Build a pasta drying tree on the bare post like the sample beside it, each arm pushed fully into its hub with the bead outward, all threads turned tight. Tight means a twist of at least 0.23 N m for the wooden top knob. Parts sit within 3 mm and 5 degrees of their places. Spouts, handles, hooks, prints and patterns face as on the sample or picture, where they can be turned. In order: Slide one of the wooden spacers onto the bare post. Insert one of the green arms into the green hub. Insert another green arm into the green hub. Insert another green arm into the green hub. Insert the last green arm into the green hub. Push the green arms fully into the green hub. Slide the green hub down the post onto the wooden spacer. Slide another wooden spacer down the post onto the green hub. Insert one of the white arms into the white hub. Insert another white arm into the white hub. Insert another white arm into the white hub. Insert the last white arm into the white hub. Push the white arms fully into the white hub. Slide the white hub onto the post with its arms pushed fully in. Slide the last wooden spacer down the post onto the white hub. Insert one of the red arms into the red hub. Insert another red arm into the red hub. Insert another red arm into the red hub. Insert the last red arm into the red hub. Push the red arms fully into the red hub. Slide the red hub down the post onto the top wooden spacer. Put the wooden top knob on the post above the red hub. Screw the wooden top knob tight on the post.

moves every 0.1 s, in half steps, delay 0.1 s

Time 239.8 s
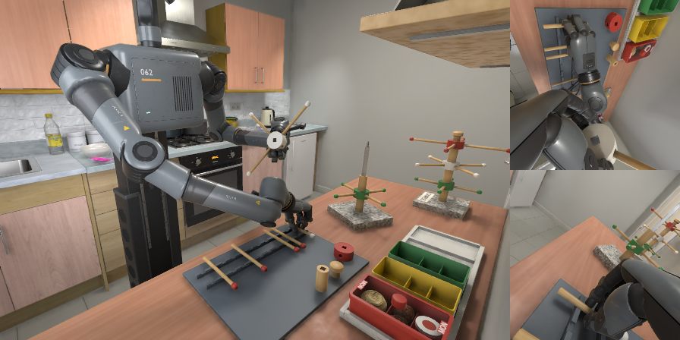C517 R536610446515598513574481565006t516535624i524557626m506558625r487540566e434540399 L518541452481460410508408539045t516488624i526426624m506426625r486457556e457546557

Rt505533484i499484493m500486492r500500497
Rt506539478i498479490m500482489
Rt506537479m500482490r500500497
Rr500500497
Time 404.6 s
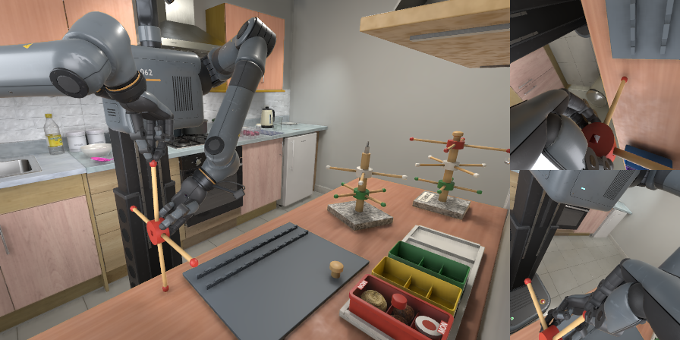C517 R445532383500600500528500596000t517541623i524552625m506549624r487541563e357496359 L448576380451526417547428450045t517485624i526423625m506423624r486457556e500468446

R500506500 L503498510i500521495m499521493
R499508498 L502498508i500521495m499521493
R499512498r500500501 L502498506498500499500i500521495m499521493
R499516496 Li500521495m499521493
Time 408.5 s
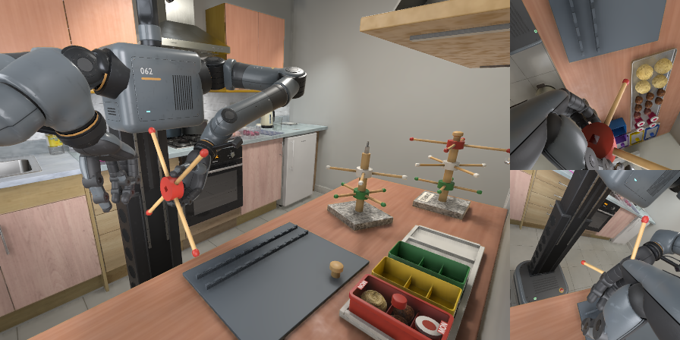C517 R434550360503600496512504599022t517528623i525567625m506566625r487540566e352497361 L457552390463496407509400500047t517486623i526423625m506423625r486457556e531494487

R498520499506526505500 L558428550514482475500t502486498i501508499m499508498e506400542
R499506498505516503500 L563434553518482476500i501508499m499508498e500390552
R502500499502508501500 L569440553522484477500i501508499m499508498e493394562
L574446556525486480500i501508499m499508498e481406570
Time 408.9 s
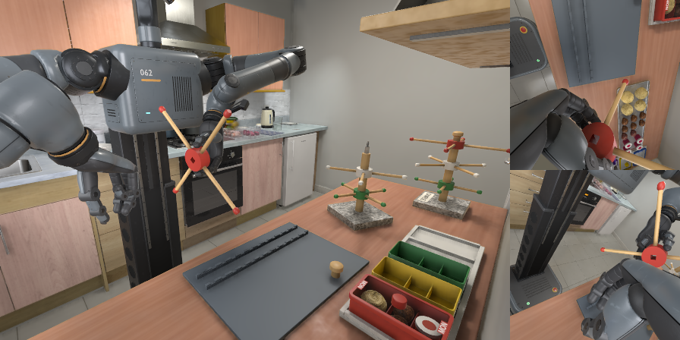C517 R434554359500600500528500596022t517528623i525567625m506566625r487540566e350499363 L470537401475512404490401490047t517486623i526423625m506423625r486457556e533475499

L577452557526486482500i501508499m499508498
L579456556528488482500i501508499m499508498
L581462556528490482500i501508499m499508498
L581466556529490483500i501508499m499508498
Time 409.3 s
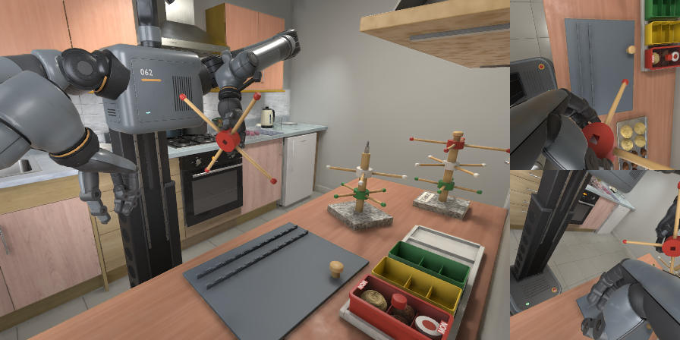C517 R434554360499600500529500596022t517528623i525567625m506566625r487540566e350499363 L488528413488534407478408469047t517486623i526423625m506423625r486457556e529459516

L583472557529492483500i501508499m499508498
L587476556529492483500i501508499m499508498
L587482556529492485500i501508499m499508498
L587486556529494485500i501508499m499508498e478494540
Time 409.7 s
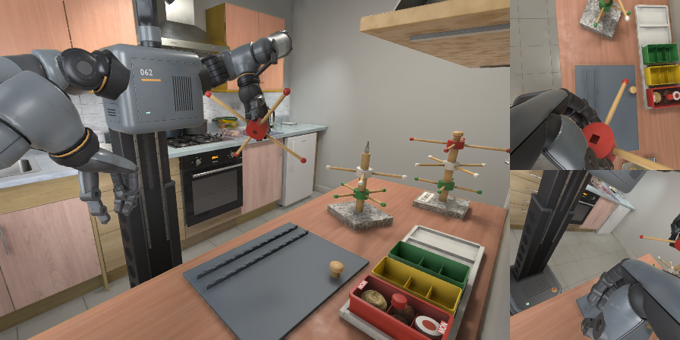C517 R434554360499600500529500596022t517528623i525567625m506566625r487540566e350499363 L506523427498554416469420449047t517486623i526423625m506423625r486457556e524457532

L589488556529494485500i501508499m499508498
L588490554527494486500i501508499m499508498
L588496554527494486500i501508499m499508498
L591500555527496486500i501508499m499508498
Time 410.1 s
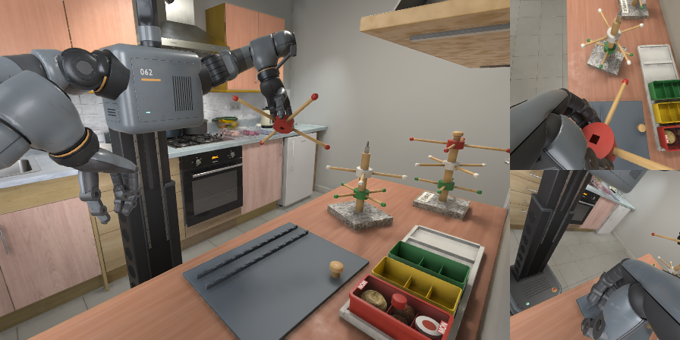C517 R434554360499600500529500596022t517528623i525567625m506566625r487540566e350499363 L527521442508572431463438431047t517486623i526423625m506423625r486457556e519458542

L591504555525496486500i501508499m499508498
L591506555525496486500i501508499m499508498
L589508556525496486500i501508499m499508498
L589510556525498486500i501508499m499508498
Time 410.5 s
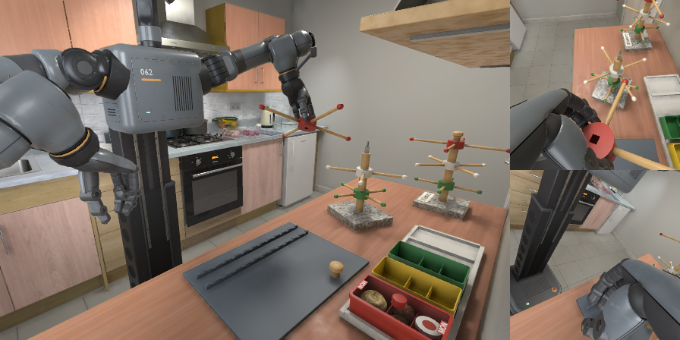C517 R434554360499600500529500596022t517528623i525567625m506566625r487540566e350499363 L544523453515582445459454421047t517487623i526423625m506423625r486457556e518459544

L589514556523498487500i501508499m499508498
L588516554524498489500i501508499m499508498e501500498
L586518554524498489500t500486498i501507499m499508498e503498495
L586520554523500487500i501507499m499508498
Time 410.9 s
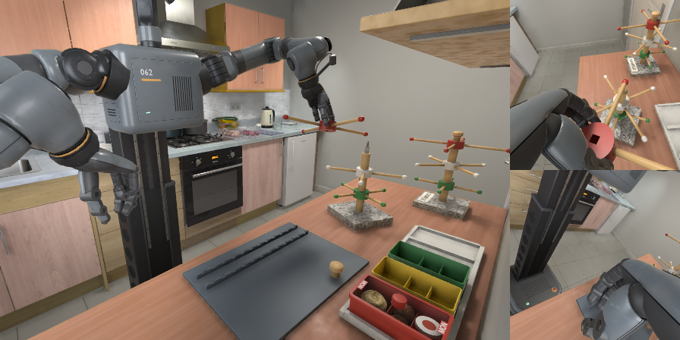C517 R434554360499600500529500596022t517528623i525567625m506566625r487540566e350499363 L563526466523589461457473414047t517487623i526423625m506423625r486457556e517460545

L586524554524500489500i501507499m499508498
L586526552522500489500i501507499m499508498
L578526546520500490500i501507499m499508498
L567522539518500491500t502485498i501507499m499508498
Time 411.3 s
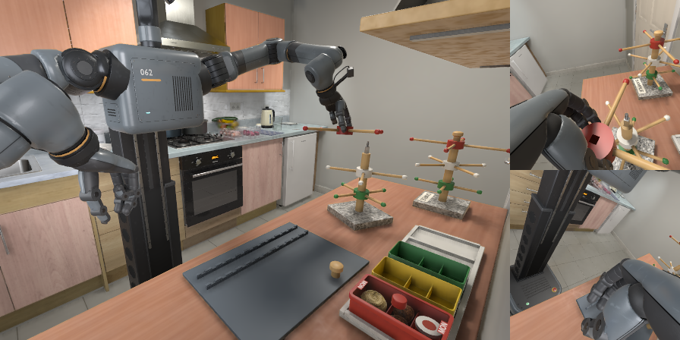C517 R434554360499600500528500596022t517528623i525567625m506566625r487540566e350499363 L583532480530593478455493411047t516487623i526423624m506423625r486457556e519462543

L545516527514500492500t502485499i501507500m499508499
L525508514511500495500i501507500m499508499
L509504504i501507499m499508498
L502500499501500498500i501508499m499508498
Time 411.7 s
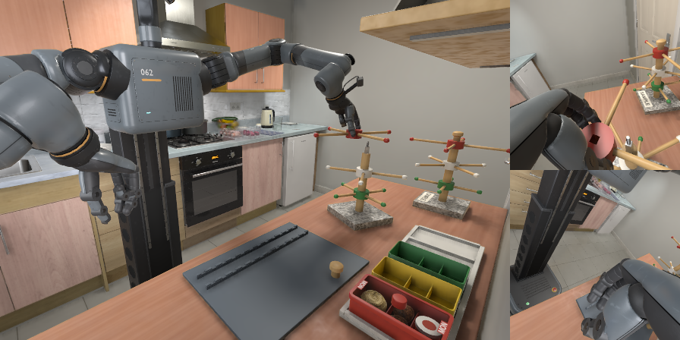C517 R434554360499600500528500596022t517528623i525567625m506566625r487540566e350499363 L590535484533593486455502411047t517487624i526423625m506423625r486457556e521462540

Li501507499m499508498
Li501507499m499507498
Li501507499m499507498
Li501507499m499507498
L499498502i501507499m499508498
L497498503i501507499m499508498
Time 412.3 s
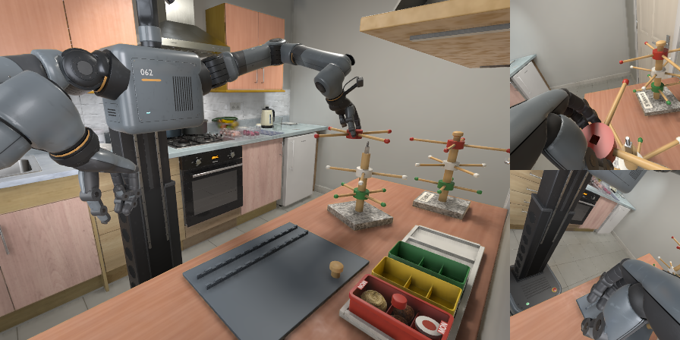C517 R434554360499600500528500596022t517528623i525567625m506566625r487540566e350499363 L590535484534593486455503411047t517487624i526423625m506423625r486457556e521462540

Li501507499m499507498
Li501507499m499507498
Li501507499m499507498
Li501507499m499507498
L502500499i501507499m499507498
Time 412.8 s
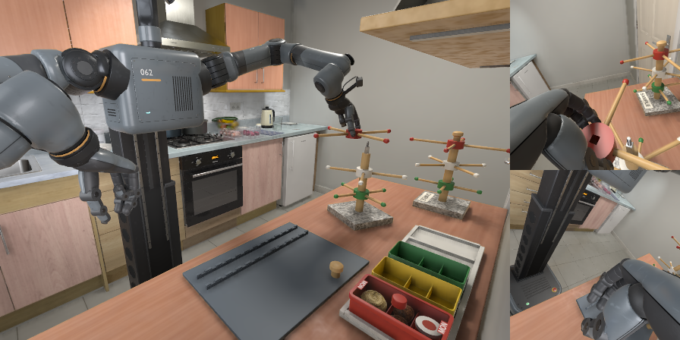C517 R434554360499600500528500596022t517528623i525567625m506566625r487540566e350499363 L590535484534593486455503411047t517487624i526423625m506423625r486457556e521462541

L507500496i501507499m499507498
L518500491i501507499m499507498
L531502485t502485498i501507499m499507498
L538504481501498502500i501507499m499507498e517496464
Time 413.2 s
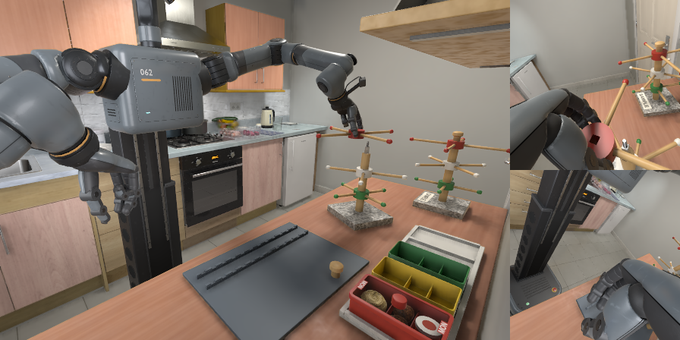C517 R434554360499600500528500596022t517528623i525567625m506566625r487540566e350499363 L593535483534593486455503411047t517487624i526423625m506423624r486457556e522463539

L538504481i501507499m499507498
L532506482i501507499m499508498
L521514488498500501500i501507499m499508498
L511516495i501507499m499508498
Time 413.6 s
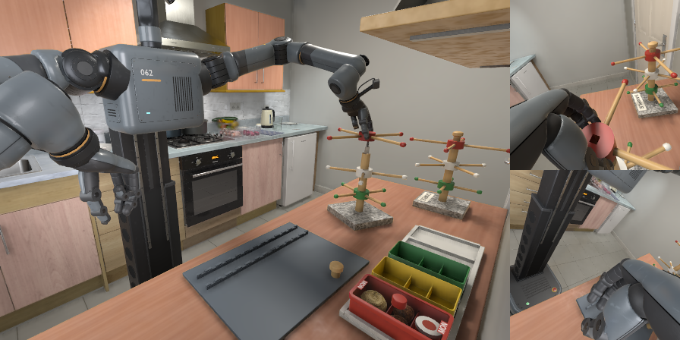C517 R434554360499600500529500596022t517528623i525567625m506566625r487540566e350499363 L600536479533593486456502410047t517487624i526423625m506423624r486457556e526463532

L504518499500500500500i501507499m499508498
L501518502i501507499m499507498
L500512500i501507499m499507498
L500506500i501507499m499508498
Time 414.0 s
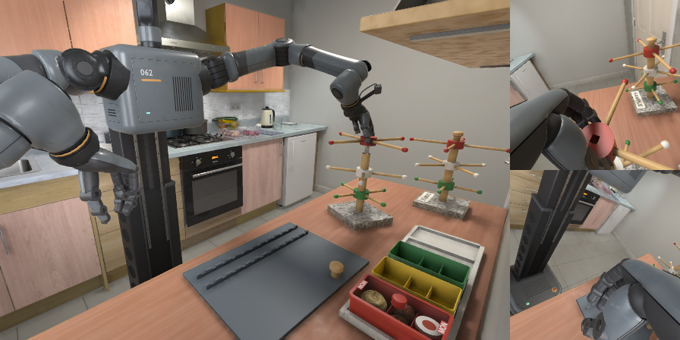C517 R434554360499600500528500596022t517528623i525567625m506566625r487540566e350499363 L601540479533594486456502410047t517487624i526423625m506423624r486457556e527464530

Li501507499m499508498
Li501507499m499508498
Li501507499m499508498
Li501507499m499508498
L500500500i501507500m499508499
L500504500i501507500m499508499
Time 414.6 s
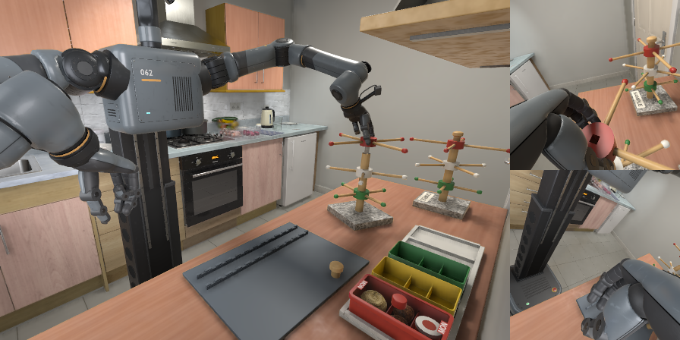C517 R434554360499600500528500596022t517528623i525567625m506566625r487540566e350499363 L601541479533593486456502410047t517487624i526423624m506423624r486457556e527464529

L500508500i501508499m499508498
L500508500i501508499m499508498
L498508501i501508499m499508498
L498508501i501507499m499507498
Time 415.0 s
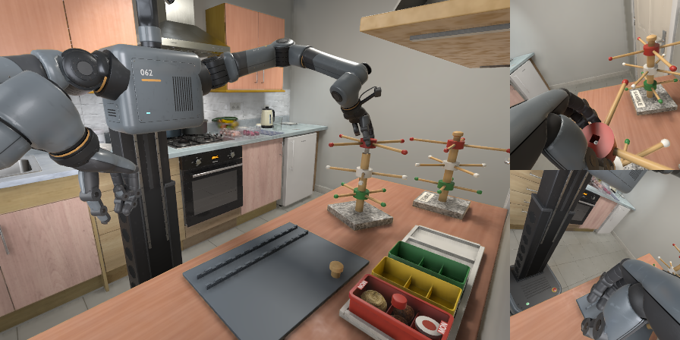C517 R434554360499600500528500596022t517528623i525567625m506566625r487540566e350499363 L602542479533594486456502410047t517487624i526423625m506423625r486457556e527465529

L500508500t501485498i501507499m499507498
L500508500i501507499m499508498
L500506500i501507499m499508498
Li501507499m499508498
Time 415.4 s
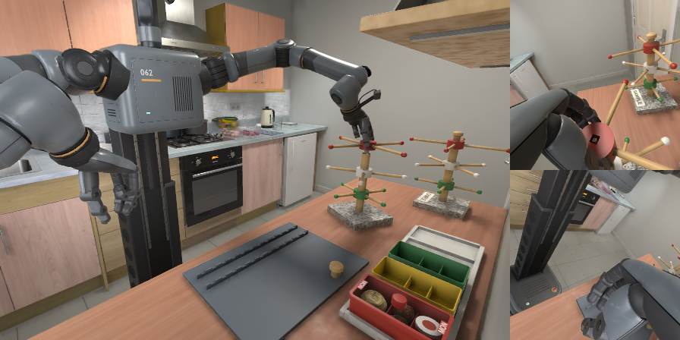C517 R434554360499600500528500596022t517528623i525567625m506566625r487540566e350499363 L601544479533594486456502410047t517487624i526423625m506423625r486457556e528465528

Li501507499m499508498
Li501507499m499507498
Li501507499m499508498
L500502500500498500500i501507499m499508498
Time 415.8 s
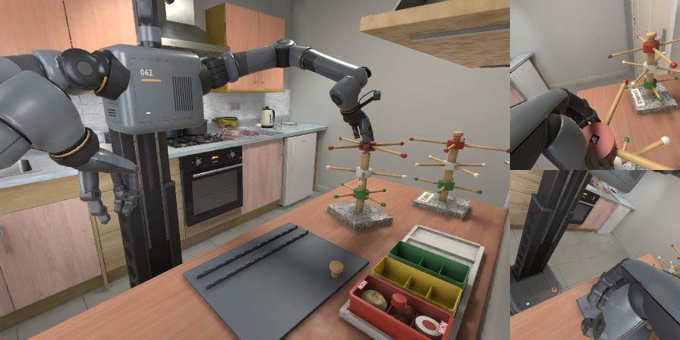C517 R434554360499600500528500596022t517528623i525567625m506566625r487540566e350499363 L601545479533593486456502410047t517487624i526423625m506423624r486457556e528465528

L500506500500494500500i501507499m499508498
L498514501500490500500i501507499m499507498
L500520500500490500500i501507499m499507498
L500520500500494500500i501507499m499507498
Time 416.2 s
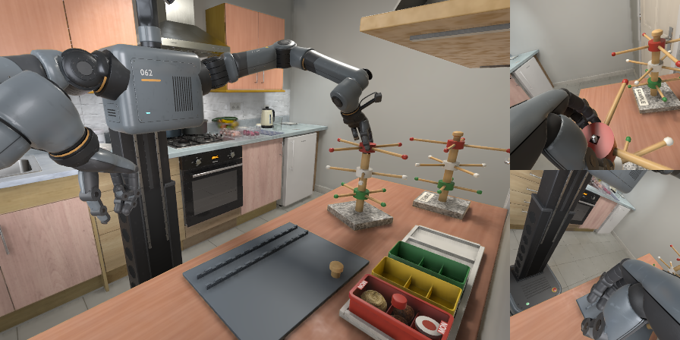C517 R434554360499600500528500596022t517528623i525567625m506566625r487540566e350499363 L601547479533593488461502408047t517487624i526423625m506423624r486457556e529467526

L500512500i501507499m499508498
Li501507500m499507499
Li501507500m499507499
Li501507500m499507499
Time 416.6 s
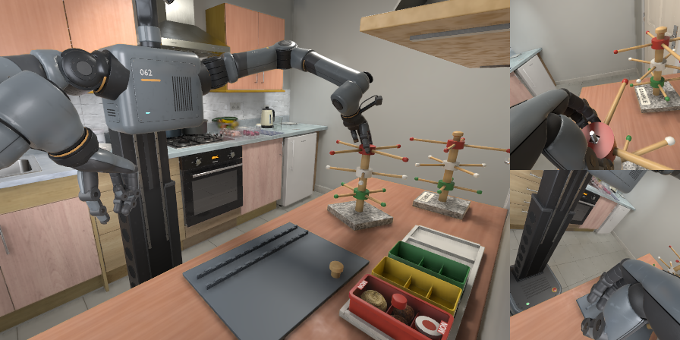C517 R434554360499600500528500596022t517528623i525567625m506566625r487540566e350499363 L601548479534593488462502407047t517486623i526423625m506423624r486457556e529467525

Li501508499m499508499
Li501508499m499508499
Lt500492499i501504499m499504499
Lt500499500i500501500m500501500
L500504500t500501500i500499500m500499500
Lt500501500i500498500m500498500
L500500500t500501500i500497500m500497500
L498494501t500502500i500497500m500497500
L494484502t500508500i501492500m500492500r500501503
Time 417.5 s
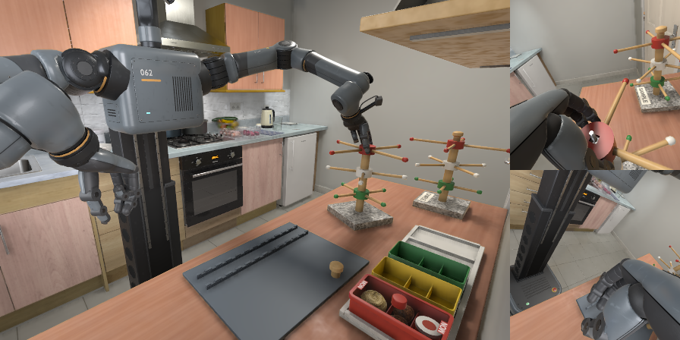C517 R434554360499600500528500596022t517528623i525567625m506566625r487540566e350499363 L601548479534593488462502407052t517489623i527420625m506420625r486457556e529467525

L489472505t500507500i501492500m500492500r500501505
L485462506500498500500t500504500r500501505
L483460505502496501500r500501505
L477464509505496503500r500501505
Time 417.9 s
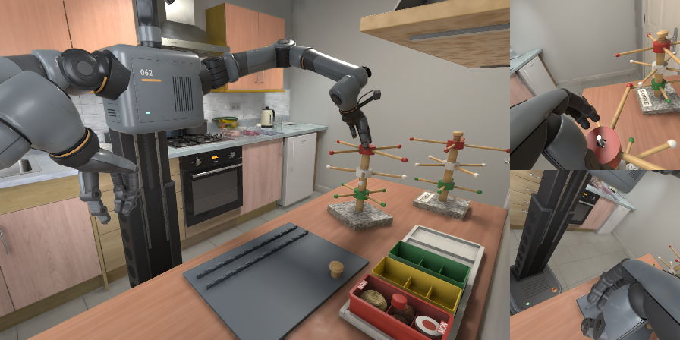C517 R434554360499600500528500596022t517528623i525567625m506566625r487540566e350499363 L599543479534593488463502407067t517495623i527412625m506412625r487458561e528465528

L467472514r500501504
L463478515500502500500r500501503
L474486512498504499500
L488494508496502499500
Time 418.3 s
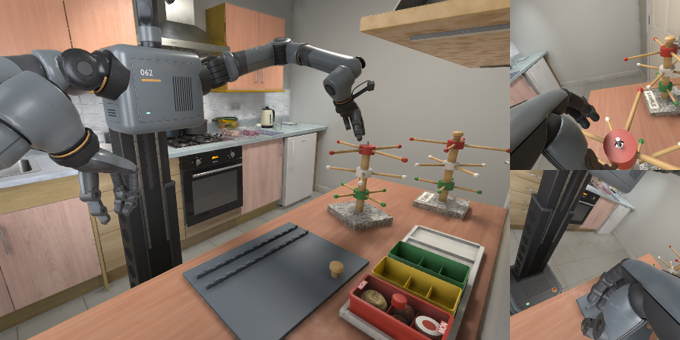C517 R434554360499600500528500596022t517528623i525567625m506566625r487540566e350499363 L592536482533594490463503407067t517495623i527412625m506412625r487460566e524463535

L496498501
L499500498
hold
hold
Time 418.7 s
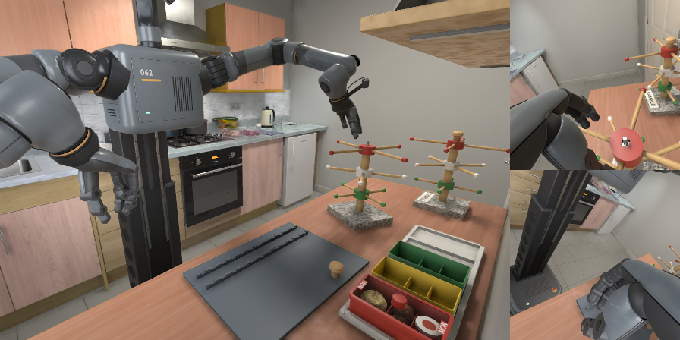C517 R434554360499600500528500596022t517528623i525567625m506566625r487540566e350499363 L591536483533594488463502407067t517495623i527412625m506412625r487460567e524462536

L498492499503504497500t500499500i500501500
L494484495507508494500
L488476479512514492500
L475474457518520491500
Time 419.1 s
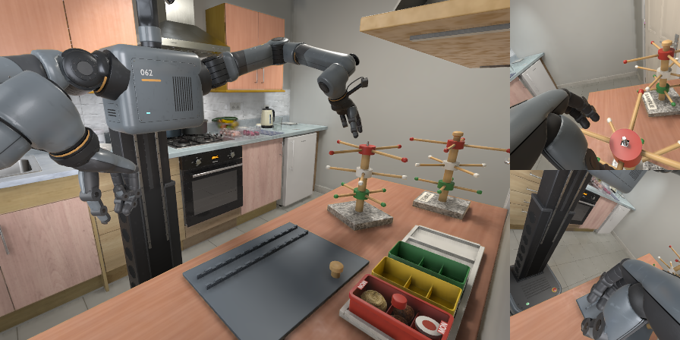C517 R434554360499600500528500596022t517528623i525567625m506566625r487540566e350499363 L591534482535593490459506409066t517495623i527412625m506412625r487460567e524462536

L464482431520522490500m500501500e515484452
L454494413520522490500
L450508406519520493500
L452520406516518497500
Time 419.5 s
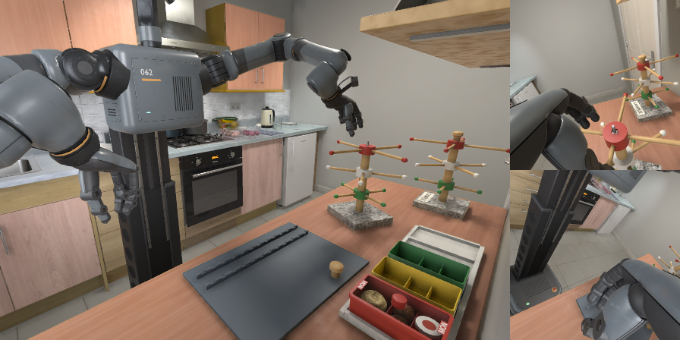C517 R434554360499600500528500596022t517528623i525567625m506566625r487540566e350499363 L583530466541591497446522419066t517495623i527412625m506412625r487460567e528459523

L455528409515516500500
L457534410513516501500
L458540412511516501500
L459546414511514503500
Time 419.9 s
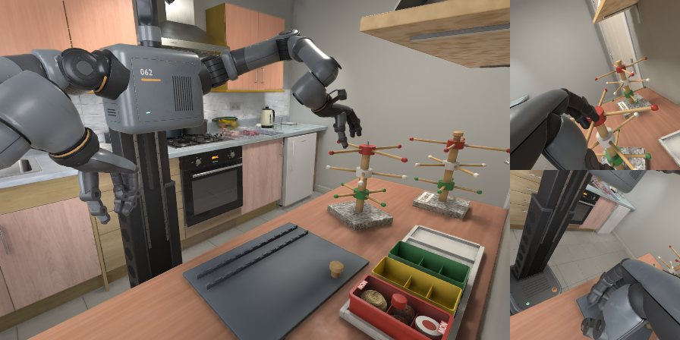C517 R434554360499600500528500596022t517528623i525567625m506566625r487540566e350499363 L573537446541591502437530429066t517495623i527412625m506412625r487460567e531462503

L463550415509514504500
L465554416508514506500
L468558420508514506500
L469562422509514508500
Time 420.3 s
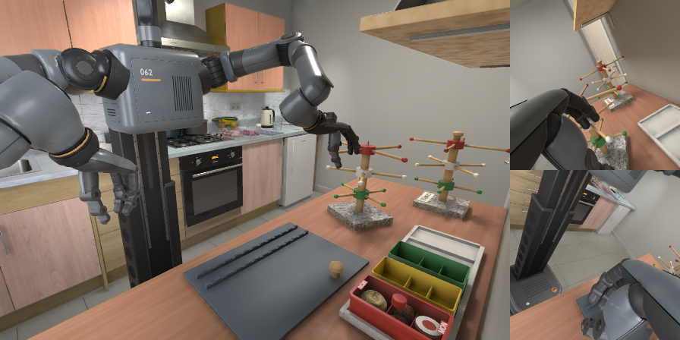C517 R434554360499600500528500596022t517528623i525567625m506566625r487540566e350499363 L566546430539592505430533437066t517495623i527412625m506412625r487460567e530468488

L470566425507516508500
L473570429505516511500
L478574431503516512500
L481578433504516513500
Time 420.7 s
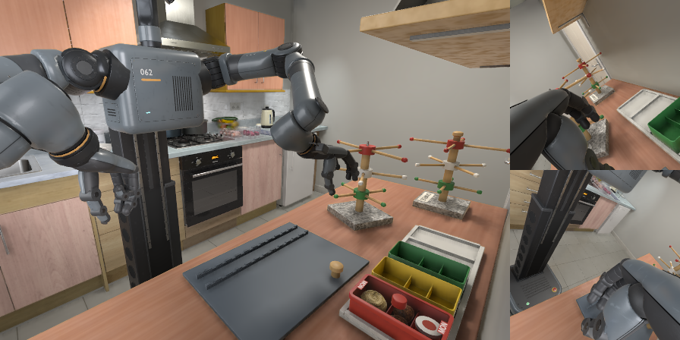C517 R434554360499600500528500596022t517528623i525567625m506566625r487540566e350499363 L559563412533594507420531448066t517495623i527412625m506412625r487460567e524482469

L484582438503516516500
L486586444501518518500
L489588449500520521500
L494590456496520524500
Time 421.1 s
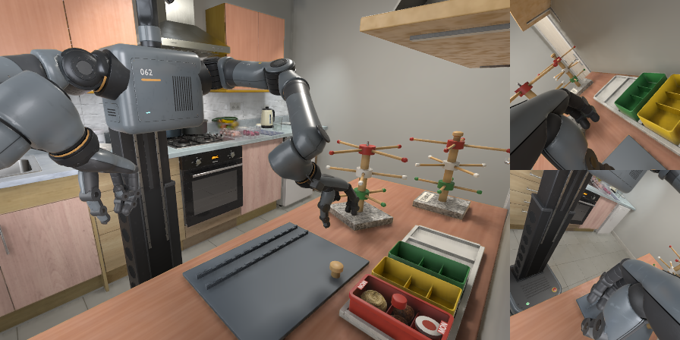C517 R434554360499600500528500596022t517528623i525567625m506566625r487540566e350499363 L555579400523597506412524458066t517495623i527412625m506412625r487460567e519492462

L499582469495520524500
L503570482492520523500
L506546492493514519500
L506524498495508512500
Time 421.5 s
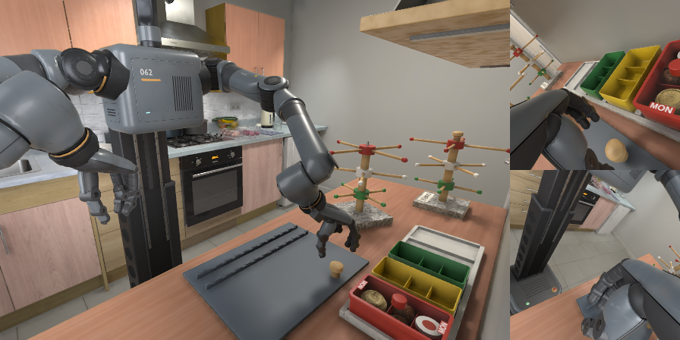C517 R434554360499600500528500596022t517528623i525567625m506566625r487540566e350499363 L553597392506600502405506471066t517495623i527412625m506412625r487460567e514504459

L502508499497504505500
L501502502
L500500500
hold
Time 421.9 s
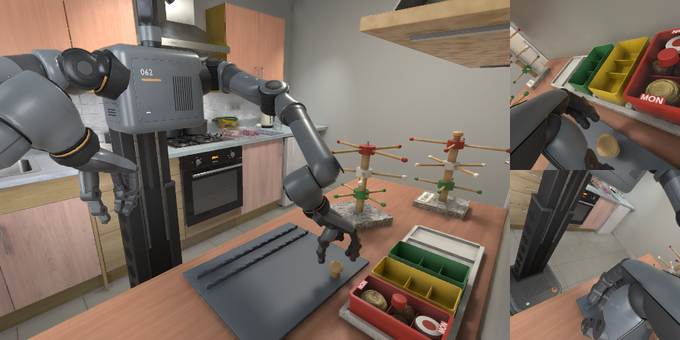C517 R434554360499600500528500596022t517528623i525567625m506566625r487540566e350499363 L554600392500600501403501474066t517495623i527412625m506412625r487460567e515506460

Lt500497500i500502500m500503500
L502504499t500494500i500504500m500505500
L502512499i500504500m500505500
L502522499t500495500i500504500m500505500
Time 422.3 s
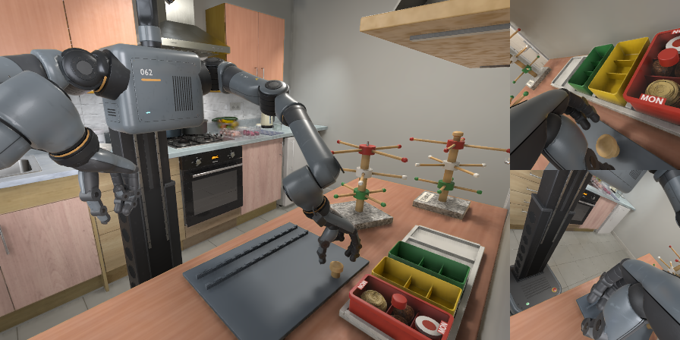C517 R434554360499600500528500596022t517528623i525567625m506566625r487540566e350499363 L554601392501600500403501474061t517492623i527414625m506415625r487460567e514506460

L502526499501500498500t500496500i500505500m500505500
L502522499t500496500i500505500m500505500
L502516499t500496500i500505500m500505500
L500508500t500496500i500505500m500505500
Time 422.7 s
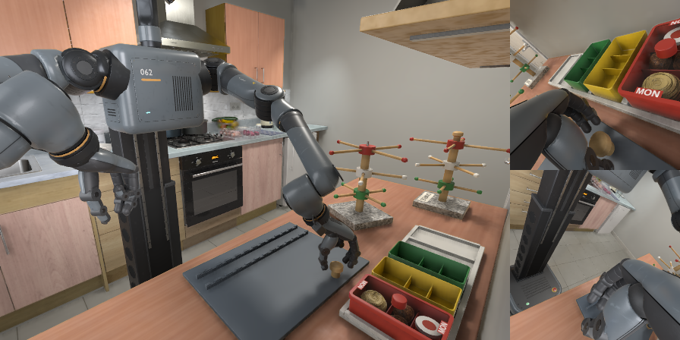C517 R434554360499600500528500596022t517528623i525567625m506566625r487540566e350499363 L554605392501600501403502474049t517487623i527420625m506421625r487460567e511510458

L500502500t499496500i500505500m500505500
Lt499496500i499505500m500505500
Lt500496500i499506500m500505500
Lt500496500i499506500m500505500
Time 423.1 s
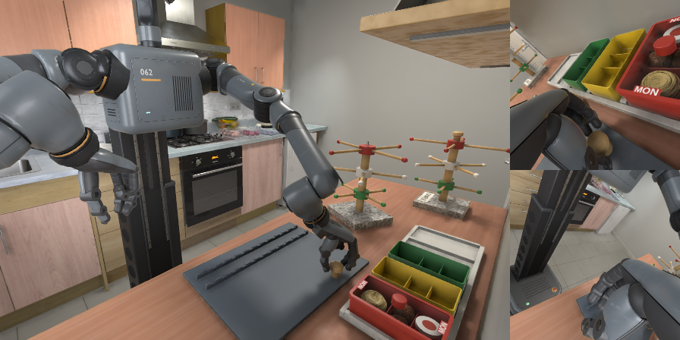C517 R434554360499600500528500596022t517528623i525567625m506566625r487540566e350499363 L554606392502600501403502474037t517481623i526427625m506428625r487460567e510511458

Lt500496500i499506500m500505500
Lt500496500i499506500m500505500
Lt500496500i499506500m500505500
Lt500501500i500504500m500500499
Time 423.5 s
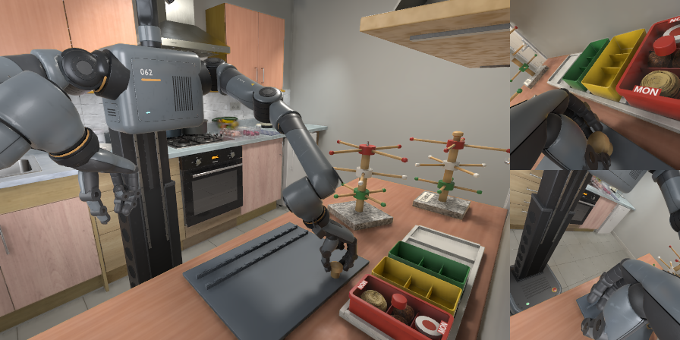C517 R434554360499600500528500596022t517528623i525567625m506566625r487540566e350499363 L554607392502600501403502474028t517478624i525433625m506433625r487460567e510511458

Lt501485497i499507498m500507497r500500499
Lt503469490i499514495m500513494r500500497
Lt504466488i499515494m500514494
Lt503471491i499513495m500513495r500500497
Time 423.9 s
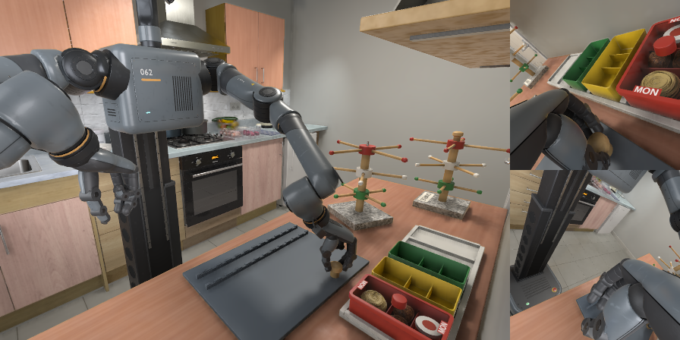C517 R434554360499600500528500596022t517528623i525567625m506566625r487540566e350499363 L554606392502600501403502474024t516477623i525436625m506435624r487460566e510511458

Lt503471491i499515495m500515495r500500497
Lr500500497
Lt504471490m500515494r500500497
hold
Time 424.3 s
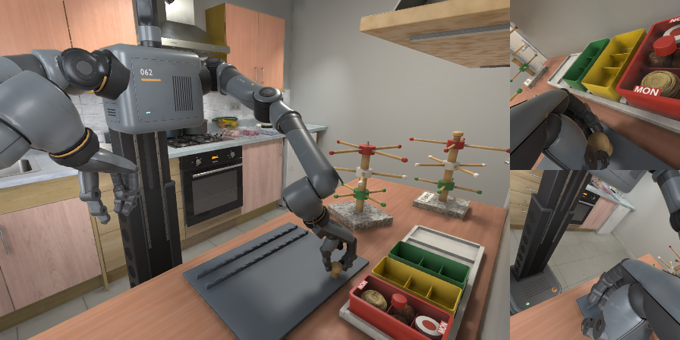C517 R434554360499600500528500596022t517528623i525567625m506566625r487540566e350499363 L554606392502600501403502474024t516476623i525436625m506435625r487460562e510511458

Lt504469489i499516494m500516493r500499497
L500494500t504468489i499517494
L500484500t504467488r500499498
L501470502500498500500m500517493r500499499
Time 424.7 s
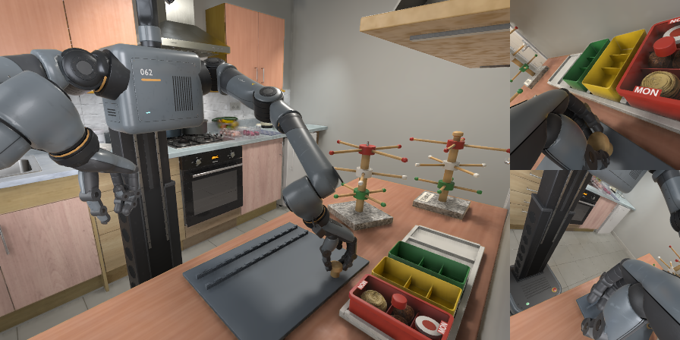C517 R434554360499600500528500596022t517528623i525567625m506566625r487540566e350499363 L554605392502600501403502474024t516476623i525436625m506435625r487459558e511510458

L501456504498492499500t504466487i499518493r500499499
L499438511495482497500t504465487m500517492r500499499
L497422518493472498500t505463486i498519493m500519492
L498410530493468498500t505461484i498520492m500520491
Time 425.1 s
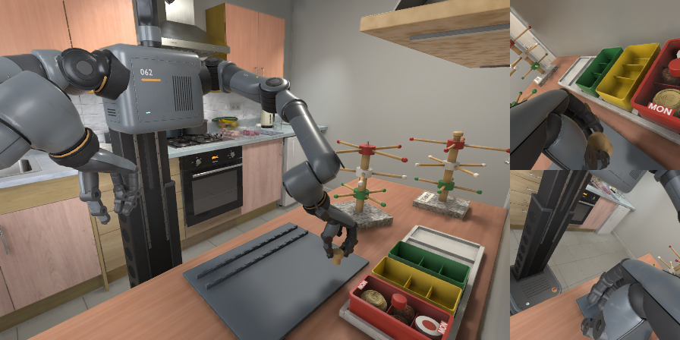C517 R434554360499600500528500596022t517528623i525567625m506566625r487540566e350499363 L554592393503600498407502463023t516476623i525436625m506435625r486458557e517501462

L501404539493470498500t506460483i498521492
L503404547496472499500
L505406553496474499500
L508410558496476501500
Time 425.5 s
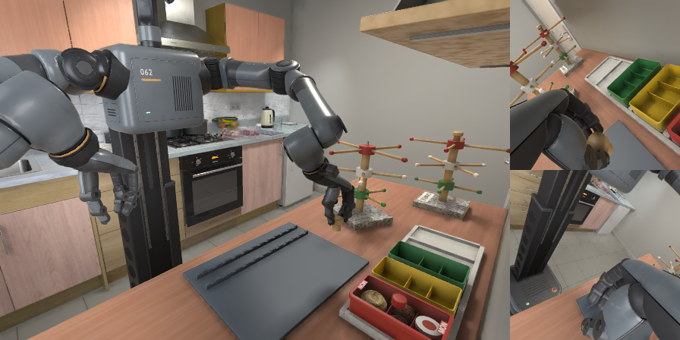C517 R434554360499600500528500596022t517528623i525567625m506566625r487540566e350499363 L555572403506600493417502444023t516475623i525436625m506435625r486457556e526487472

L511412561499476502500
L517416566499478502500
L520422569498478501500
L524426574501480502500
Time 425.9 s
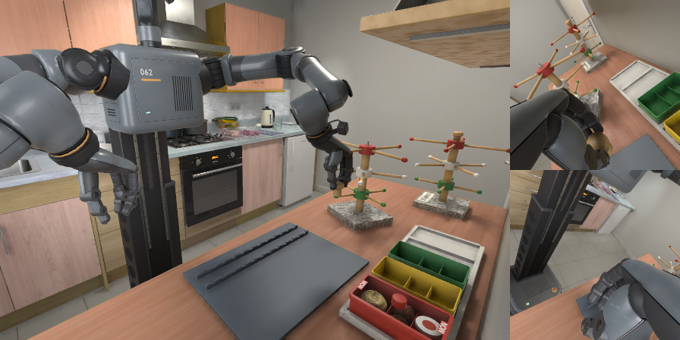C517 R434554360499600500528500596022t517528623i525567625m506566625r487540566e350499363 L558554417507599492428499431023t517475623i525436625m506435625r486457556e531476486

L526430576501480502500
L532436580501480502500
L537442583501480504500
L541450584501482504500
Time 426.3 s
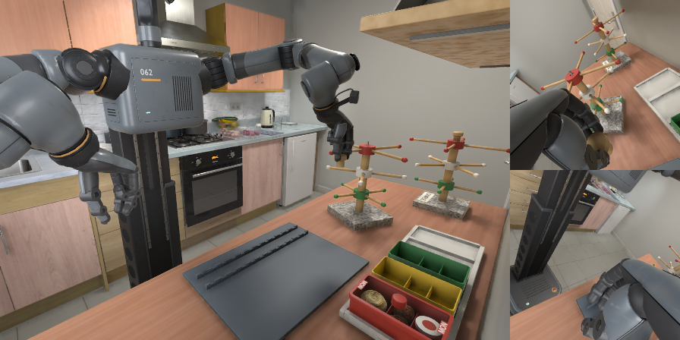C517 R434554360499600500528500596022t517528623i525567625m506566625r487540566e350499363 L563542431507599492437498422023t517475623i525436625m506435625r486457556e532470497

L543456585501482504500
L548462586501482502500
L550470587501482504500
L554478586503482503500
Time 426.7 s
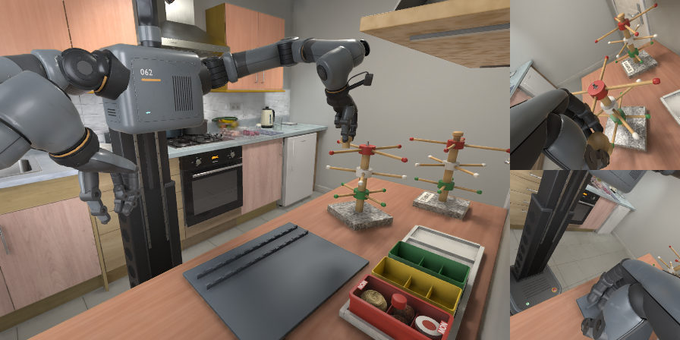C517 R434554360499600500528500596022t517528623i525567625m506566625r487540566e350499363 L574532452505600493450497414023t517475623i525436625m506435625r486457556e531465515

L557486588503482503500
L560494587505482503500
L561500582505482503500
L556506571506482505500
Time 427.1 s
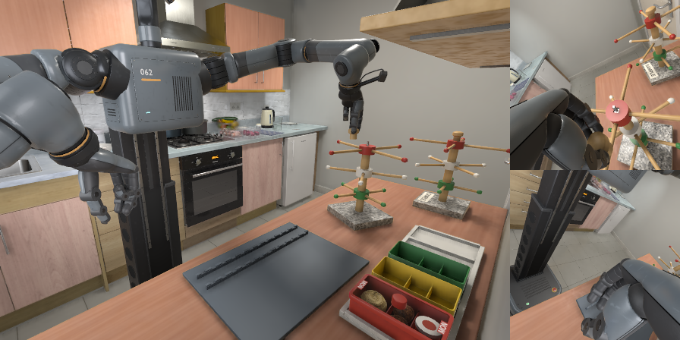C517 R434554360499600500528500596022t517528623i525567625m506566625r487540566e350499363 L587530471503600496462498408023t517475623i525436625m506435625r486457556e529466523

L548510559506482505500
L531508537505484503500
L515504516504488501500
L505502503
